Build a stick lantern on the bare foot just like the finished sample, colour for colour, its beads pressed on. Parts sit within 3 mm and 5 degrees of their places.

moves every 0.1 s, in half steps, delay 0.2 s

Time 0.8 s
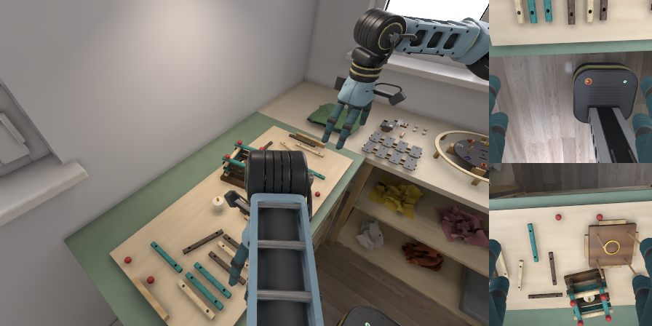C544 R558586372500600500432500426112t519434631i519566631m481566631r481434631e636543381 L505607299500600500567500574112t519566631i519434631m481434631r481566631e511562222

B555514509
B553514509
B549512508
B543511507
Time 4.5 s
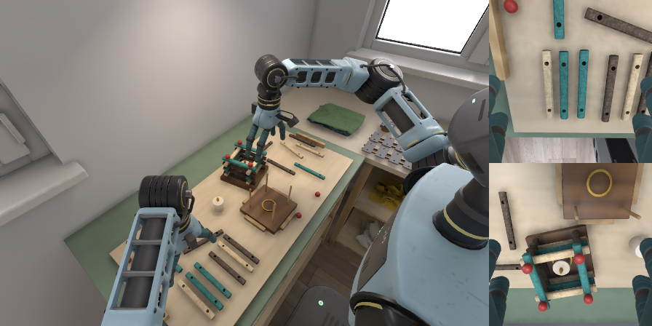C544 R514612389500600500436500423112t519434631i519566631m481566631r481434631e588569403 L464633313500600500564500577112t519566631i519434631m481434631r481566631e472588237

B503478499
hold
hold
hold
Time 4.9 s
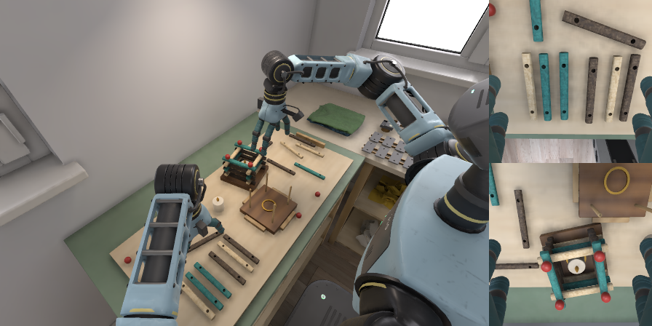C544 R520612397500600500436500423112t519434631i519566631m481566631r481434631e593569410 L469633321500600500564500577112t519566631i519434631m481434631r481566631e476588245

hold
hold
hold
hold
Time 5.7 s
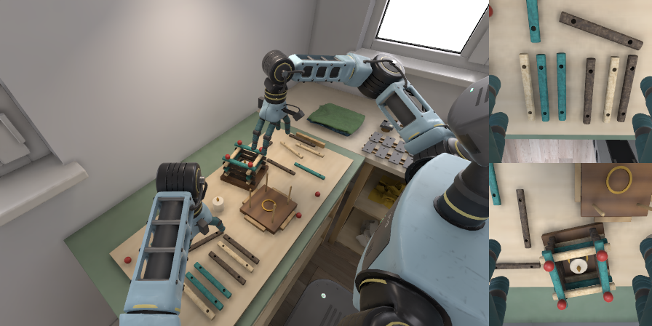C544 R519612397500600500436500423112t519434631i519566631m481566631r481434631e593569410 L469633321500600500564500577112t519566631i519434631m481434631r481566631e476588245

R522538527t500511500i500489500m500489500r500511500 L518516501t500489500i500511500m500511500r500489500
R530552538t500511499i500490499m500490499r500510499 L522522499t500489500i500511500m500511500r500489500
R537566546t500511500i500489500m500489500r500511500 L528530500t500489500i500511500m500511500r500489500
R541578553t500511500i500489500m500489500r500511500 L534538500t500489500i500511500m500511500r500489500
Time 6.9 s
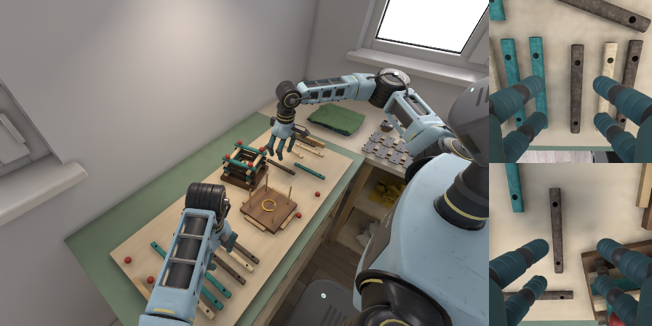C544 R532641414500600500436500423035t519477631i519528632m481528632r481472632e608583419 L479648320500600500564500577036t519524632i519472632m481472632r481528632e476593244

R506538502t500507498i500491497m500491497r500509497 L504516498t500493498i500509497m500509497r500491497
Rt500501499i500498499m500498499r500502499 Lt500499500i500503500m500503500r500497500
R502510500t500499500 Lt500495498i500509497m500509497r500491497
Ri500502501m500502501r500498501 Lt500502501i500498501m500498501r500502501
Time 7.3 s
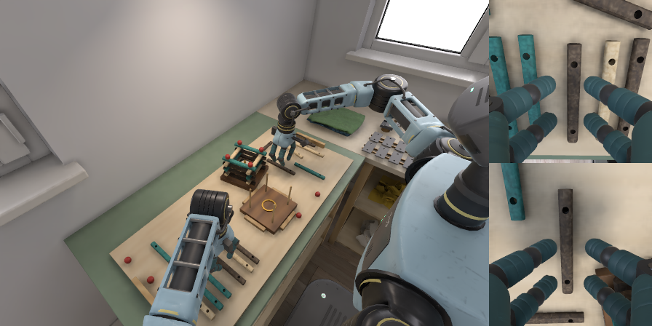C544 R533652417500600500436500423020t519482631i519518631m481518631r481482631e609587420 L481653321500600500564500577020t519517630i519482630m481482630r481519630e476595244

hold
hold
hold
hold
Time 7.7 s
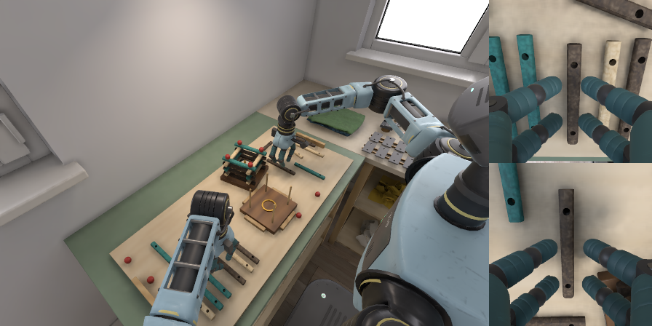C544 R534653417500600500436500423020t519482631i519518631m481518631r481482631e609588420 L481653320500600500564500577015t519516630i519485630m481485630r481515630e476595244

R502498498
L502498498
R502496496
hold
R502498498
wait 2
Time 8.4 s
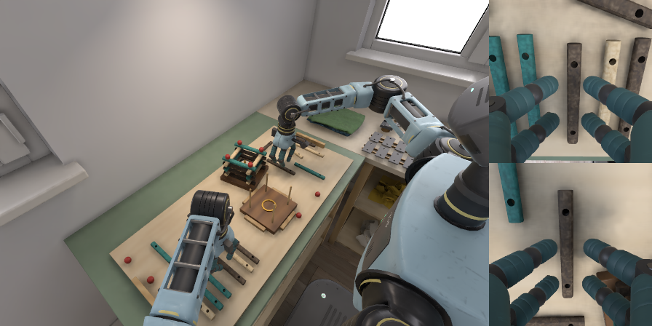C544 R534653416500600500436500423021t519482631i519519631m481519631r481481631e609588420 L481653320500600500564500577020t519518631i519482631m481482631r481518631e476595244

L512508493
L523518487
L527532486
L525542487
L517544491
L510540495
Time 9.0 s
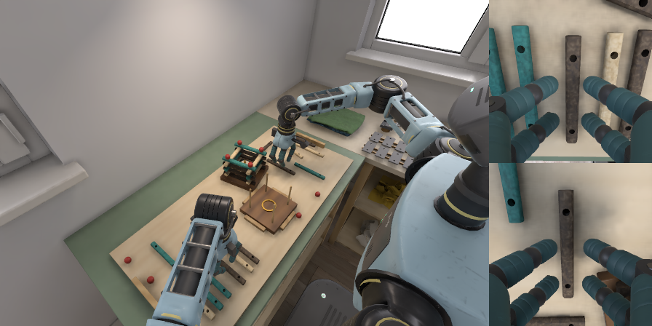C544 R534653417500600500436500423021t519482631i519519631m481519631r481481631e610588420 L483655319500600500564500577020t519518631i519482631m481482631r481518631e476596243

R502498498500498500500 L504526498
hold
hold
hold
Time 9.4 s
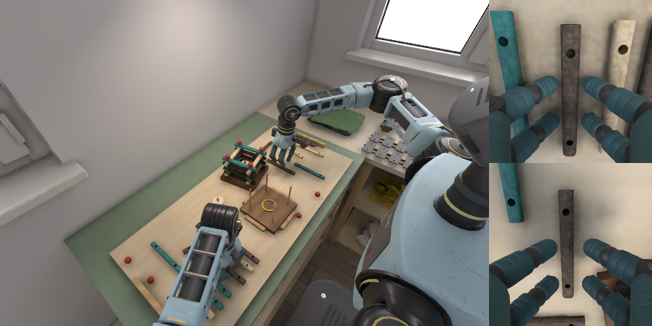C544 R534653417500600500436500423021t519482631i519519631m481519631r481481631e610588420 L485662318500600500564500577020t519518631i519482631m481482631r481518631e477598243

R500500500
hold
Lt500496500i500504500m500504500r500496500
hold
L500504498t500495500i500505500m500505500r500496500
Lt500495500i500505500m500505500r500496500
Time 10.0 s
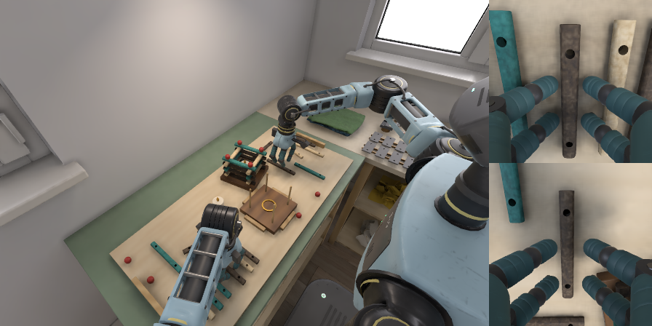C544 R534653417500600500437500423021t519482631i519519631m481519631r481481631e609588420 L485662318500600500564500577018t519517631i519483631m481483631r481517631e477598243

Lt500494500i500505500m500505500r500496500
Li500505500m500501500r500501500
Lt500497499i500501500m500503499r500498500
Lt500492496i500508496m500510496r500491496
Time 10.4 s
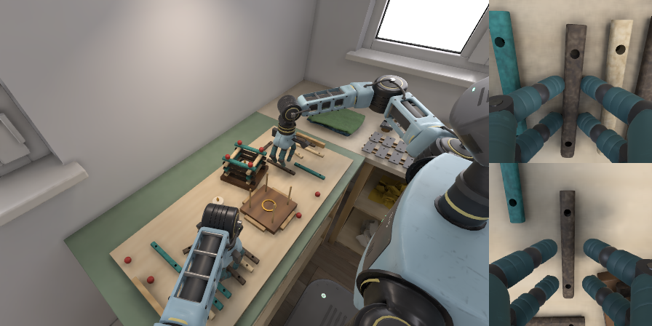C544 R534653417500600500437500423021t519482631i519519631m481519631r481481631e609588420 L485662319500600501564499577012t518516632i519488631m481486632r481514631e477598242

Lt500488495i500515493m500516493r500483493
Lt500485494i500519491m500520491r500480491
L500496498i500518491
L500482498r500481491
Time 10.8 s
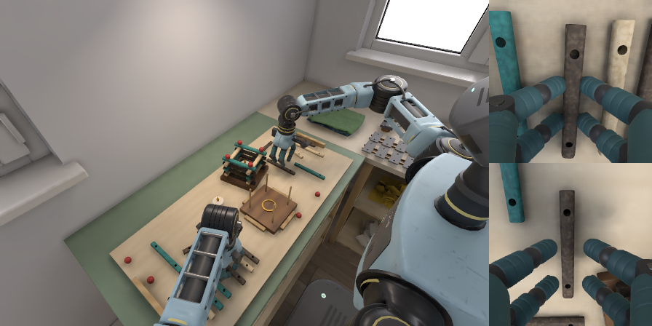C544 R534653417500600500437500423021t519482631i519519631m481519631r481481631e609588420 L485662318500600500564500577009t518514631i519489631m481487631r481512631e477598242

Re498502500 L506454504e498478506
Re498492498 L513420515
L532398536500482500500
L552392561500454500500
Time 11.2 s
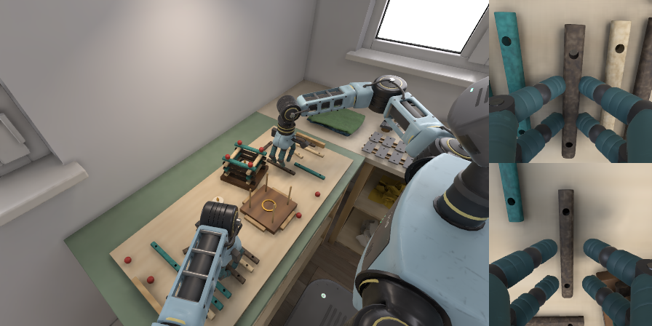C544 R533653416500600500437500423021t519482631i519519631m481519631r481481631e609588420 L485658318500600500564500577008t518513631i519489631m481488631r481512631e477597242

L569402582500420500500
L580418595500392500500e493454620
L584434599500376500500e502452626
L584442597500368500500e513448623
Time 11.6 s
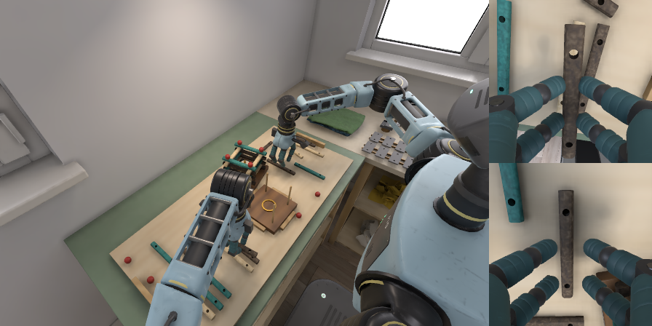C544 R534653416500600500437500423021t519482631i519518631m481519631r481481631e609587419 L493642328500600500542500591008t518513631i519489631m481488631r481512631e475591251

L584446595500364500500
L584444597502364500500
L582452595502376500500
L575466589502398500500
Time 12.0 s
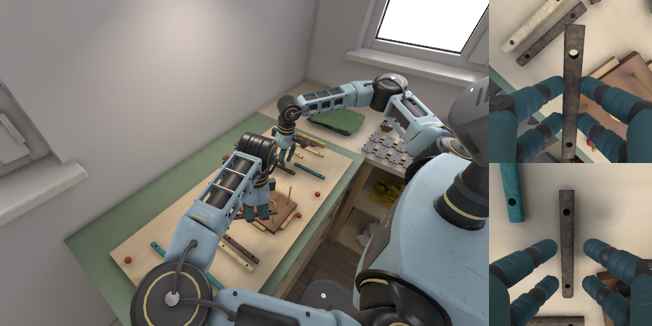C544 R534653417500600500437500423021t519482631i519518631m481519631r481481631e609586419 L506633344499600499472501596008t518513631i519489631m481488631r481512631e476583271

L560488570502428498500
L539510544502456498500
L521520523
hold
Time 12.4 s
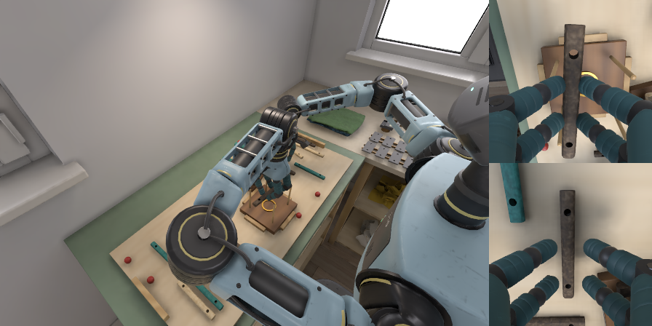C544 R534653417500600500437500423021t519482631i519518631m481519631r481481631e609586419 L517628358500600499427500568008t518513631i519489631m481488631r481512631e483577288

hold
hold
hold
hold
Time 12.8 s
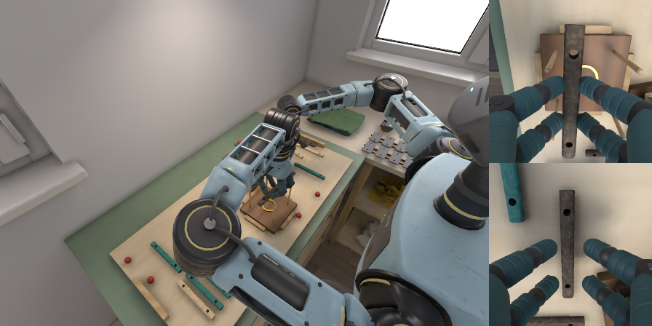C544 R534653417500600500437500423021t519482631i519518631m481519631r481481631e609586419 L519630360500600500423500564008t518513631i519489631m481488631r481512631e484578292

hold
L500500496
Lt500488495i500519490
L500500496
L500500496
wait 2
R500506500 L514500499500498500500
R500514502 L528502500500496500500
R500524504502502500500 L542506503500494500500
R502532504 L546510503500494500500
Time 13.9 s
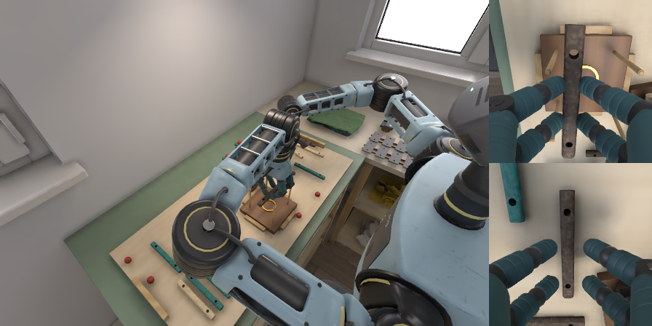C544 R534653417500600500437500423021t519482631i519518631m481519631r481481631e609586419 L519631360500600500423500564008t518513631i519489631m481488631r481512631e484578291

R500534504 L538516502
R500534500 L524522499
R500528498 L512530499
R500522498 L504540498
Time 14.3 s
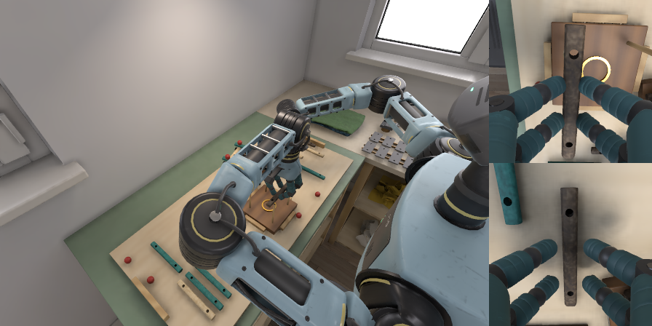C544 R534658418500600500436500423021t519482631i519518631m481519631r481481631e609588420 L525632360500600500421500561008t518513631i519489631m481488631r481512631e486578295

R500514498 L500558498
L500576496
L500590496
L500594498
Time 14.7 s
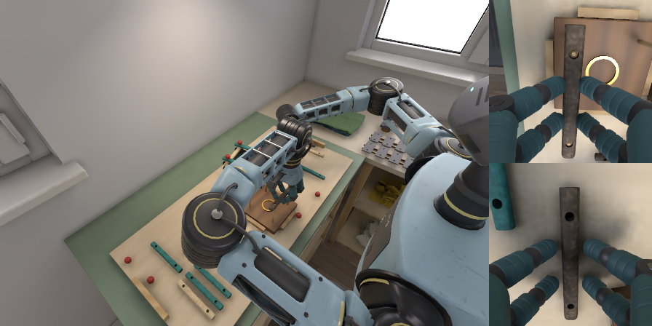C544 R534662418500600500436501423021t519482631i519519631m481519631r481481631e608590420 L526637361500600500421500561008t518513631i519489631m481488631r481512631e486580296

L500584498
L500566498
R502502498500500500500 L500540498502498500500
hold
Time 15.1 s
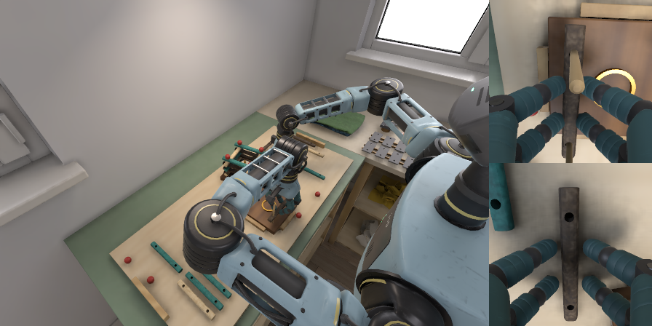C544 R534662418500600500436500423020t519482631i519518631m481518631r481481631e608590420 L527652360500600499421501561008t518513631i519489631m481488631r481512631e485587297

hold
hold
Rt500504500i500496500m500496500r500505500 Lt500491497i500514493m500514494r500485493
Lt500497499i500505498m500505498r500495498
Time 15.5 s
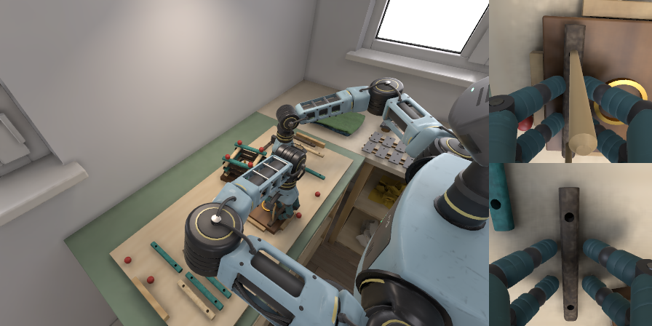C544 R534662418500600500436500423020t519482631i519518631m481518631r481481631e608590420 L526657360500600500420500561008t518513631i519489631m481488631r481512631e485589298

Rt500504500i500495500m500495500 Lt500501500i500499500m500499500r500501500
Rt500504500i500495500m500495500r500505500 Lt500503500i500497500m500497500r500503500
Rt500504500i500495500m500495500r500505500 Lt500503500m500497500r500503500
R502502500t500505500i500494500m500501500r500501500
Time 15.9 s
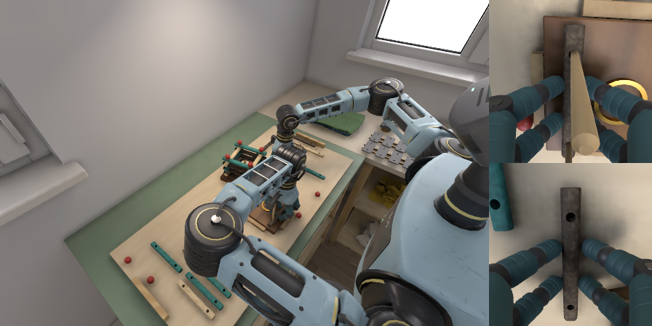C544 R533662418500600500436500423015t519486631i519517631m481514631r481485631e608590420 L526657360500600500420500561011t518515631i519487631m481486631r481514631e485589298

Rt500502500i500493499r500500499 Lt500502500
Ri500496499m500496499r500504499 Li500499500
Rt500505498i500489496m500487496r500511496 Lm500499500
Rt500510495i500482492m500481492r500517493 Lt500501500
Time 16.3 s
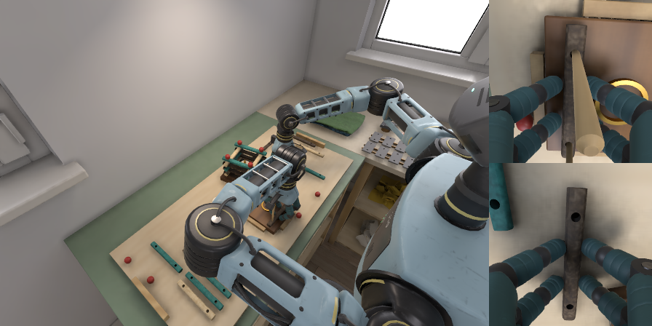C544 R533662418500600500436500423012t519489631i519517632m481515632r481486631e608590420 L526657360500600500420500561015t518517631i519486631m481484631r481516631e485589298

R502502500t500512494i500478490m500478490r500521491 L500498498r500501500
R502492500m500479490 L500486498m500499500
R502480500r500520491 L500468498
R502454498 L500432498i500498500r500501500
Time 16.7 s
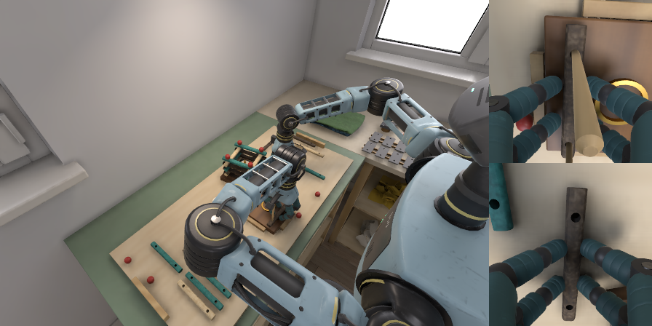C544 R533662418500600500436500423009t519490630i519515631m481513631r481488631e608590420 L526657360500600500420500561016t518518631i519485631m481484631r481516631e485589297

R500426494i500480491 L496398494
R497400490 L487370483
R491382483 L476358472i500499500
R484376473 L457368455m500499500
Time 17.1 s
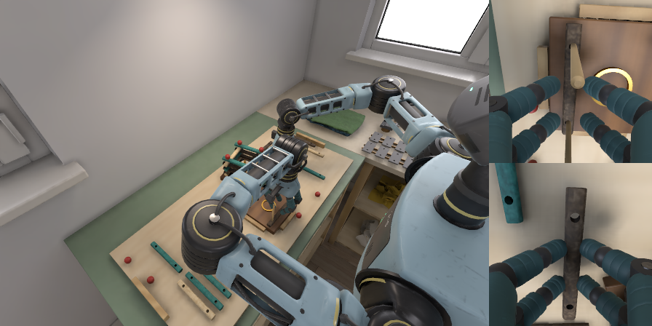C544 R534655418500600500436500423008t519490630i519515631m481513631r481488631e609588420 L526647360500600500420500561018t518518631i519484631m481483631r481517631e485585296

R474376458500498500500 L438392436498504500500e478458425
R463390442500482500500 L417436417498514500500e466482400
R454408427500464500500 L402478402498530500500
R451436423500436498500 L392518393500554500500
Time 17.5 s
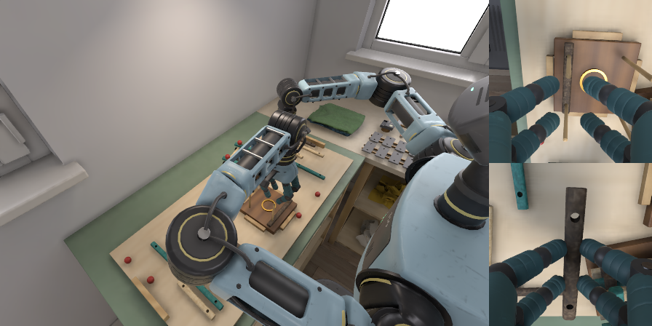C544 R532638415500600500436500423008t519490630i519515631m481513631r481488631e608582418 L521629355500600501421500561019t518518631i519483631m481483631r481517631e483577288

R450460425500412500500 L390544391500576500500
R456480431500398500500 L390558389498596502500
R460490435500390500500 L390564391498610502500
R462494440500388500500 L392566391498620502500
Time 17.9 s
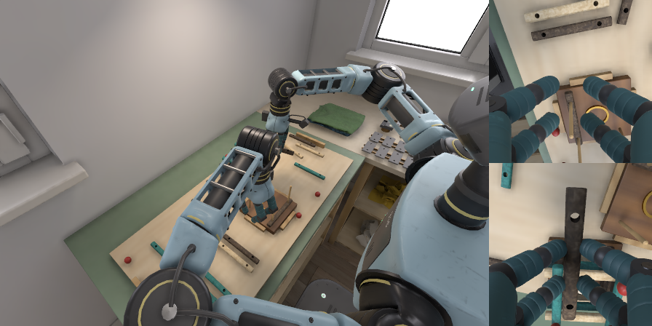C544 R523625402500600500467500406008t519490630i519515631m481513631r481488631e600577415 L502629338501600501442499581019t518518631i519483631m481482631r481517631e476580268

R464498440500388500500 L392568391498624502500
R462500440500388500500e449504477 L392568391498622502500
R462504438500392500500e448502473 L392566391500616502500
R461514442500402500500 L396564396500600502500
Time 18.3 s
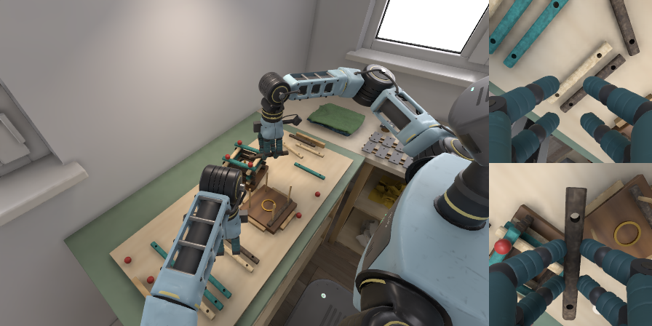C544 R517625393500600500526500404008t519490630i519515631m481513631r481488631e591577412 L485639321501600501502499600019t518518631i519483631m481482631r481517631e476589247

R467526446500418500500 L406558404500584502500
R476532463500444500500 L426546423498560504500
R487532477 L447532445498540504500
R496522492500488502500 L472518468
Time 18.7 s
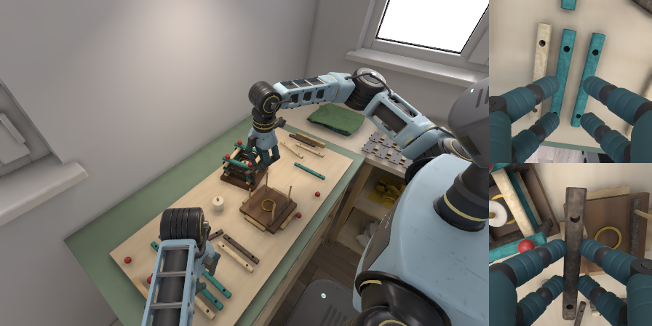C544 R511626384500600501568500427008t519490630i519515631m481513631r481488631e583578408 L471648307501600501549499587019t518518631i519483631m481482631r481517631e481595231

hold
hold
hold
L502500500500500500500
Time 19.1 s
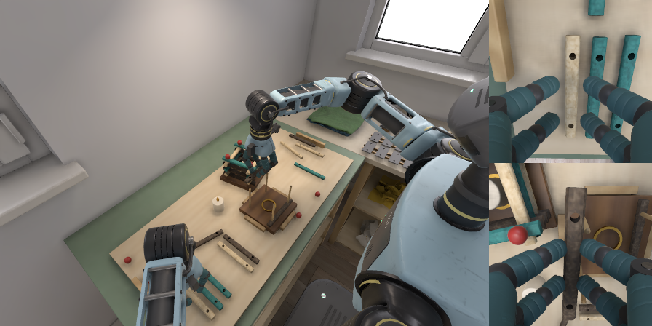C544 R509631381500600501577500436008t519490630i519515631m481513631r481488631e581580407 L464652300500600500563500578019t518518631i519483631m481482631r481517631e484596226

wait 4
R504498502 L504496502
L506496504
Le500494504
L504498502
Rr500520490
